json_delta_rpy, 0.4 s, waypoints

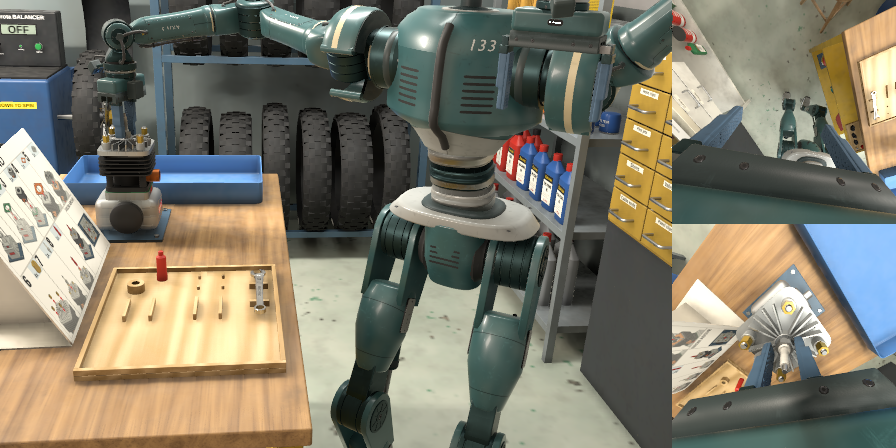R 185 -719 230, -1 0 -100, -98 -18 0, 30. L 345 233 440, 0 0 -100, 0 -100 0, 110. Base. Camera 1278 451 617, -81 -46 -36, -51 86 3

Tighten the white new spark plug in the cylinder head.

{"right": {"position": {"x": 0.2, "y": -0.1, "z": 0.0}, "rotation": {"roll": 0.1, "pitch": -0.2, "yaw": 18.5}, "grip": 0.00}, "left": {"position": {"x": 0.0, "y": -0.2, "z": -0.1}}, "base": {"forward": -0.1, "left": 0.0, "turn_left": 0.0}}
